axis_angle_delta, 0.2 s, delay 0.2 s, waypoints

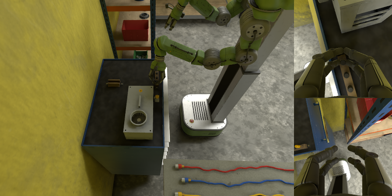R 431 -196 182, 39 -9 -91, -21 -98 1, 24, tips 18 -20 147, 18 20 147, -18 20 146, -18 -20 147. L 524 208 44, 13 40 -91, 95 -31 -1, 0, tips 18 8 144, 18 -6 143, -18 -13 146, -18 14 145. Base. Camera 542 920 926, 4 -55 -83, -100 -2 -3

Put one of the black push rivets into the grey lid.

right position: 0.0 0.1 0.0; rotation: 0.74 -0.67 -0.07 0.2; gripper: 2.3; index: 0.0 0.0 0.0; middle: 0.0 0.0 0.0; ring: 0.0 0.0 0.0
left position: 2.0 1.0 5.0; rotation: -0.26 -0.88 -0.41 0.2; gripper: 1.2; thumb: 0.0 0.6 0.3; index: 0.0 -0.8 0.4; middle: 0.0 0.0 0.1; ring: 0.0 0.0 0.1
base: 0.0 -0.1 0.0
